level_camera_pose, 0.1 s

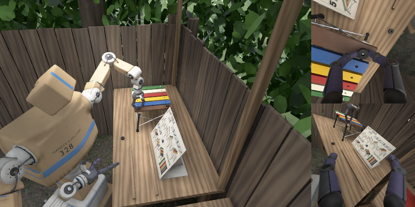R -250 859 628, 54 22 81, 81 -39 -44, 126, tips 0 -74 146, 0 74 147. L -122 913 1175, 0 100 0, -84 0 -54, 24, tips 0 20 146, 0 -20 146. Base. Camera 1151, 1 60 80, 100 -1 0
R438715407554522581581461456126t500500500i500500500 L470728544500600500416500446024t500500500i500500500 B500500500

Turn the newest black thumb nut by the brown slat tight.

R437715407 L469728544500600500401500489009t500489496i500517494
